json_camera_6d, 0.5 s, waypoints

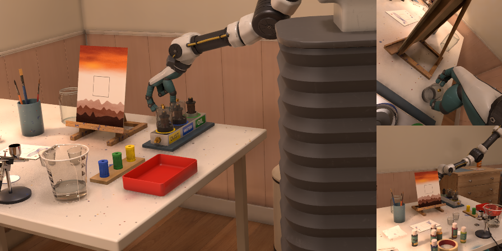R -80 -57 1965, 7 95 31, -90 -8 43, 44, tips 16 17 124, 24 76 125, 6 75 126, -10 43 56, -22 42 51. Base. Camera 1338, -6 -95 -31
{"arm": {"position": [-0.080, -0.057, 1.965], "rotation": [-0.429, 0.303, -0.851, -0.901, -0.076, 0.428], "gripper": 0.044, "thumb": [0.016, 0.017, 0.124], "index": [0.024, 0.076, 0.125], "middle": [0.006, 0.075, 0.126], "ring": [-0.010, 0.043, 0.056], "little": [-0.022, 0.042, 0.051]}, "base": [0.000, 0.000, 0.000]}

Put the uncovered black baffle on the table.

{"arm": {"position": [-0.078, -0.108, 1.945], "rotation": [-0.461, 0.299, -0.836, -0.885, -0.086, 0.457], "gripper": 0.051, "thumb": [0.015, 0.014, 0.125], "index": [0.024, 0.079, 0.126], "middle": [0.006, 0.079, 0.126], "ring": [-0.010, 0.041, 0.061], "little": [-0.021, 0.039, 0.055]}, "base": [0.000, 0.000, 0.000]}
